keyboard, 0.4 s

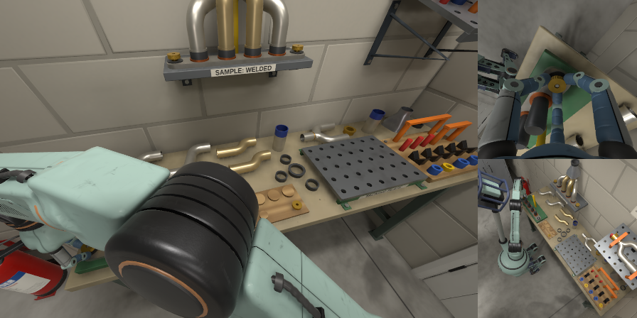R -373 453 154, 0 100 0, -32 0 95, 25, tips 0 -21 146, 18 10 146, -18 10 146. Base. Head -14 45. Camera 1259, 0 70 71, 100 0 0

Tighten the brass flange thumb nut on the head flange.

> q23 z15 thumb 0 -7 0 index 7 3 1 middle -7 4 1
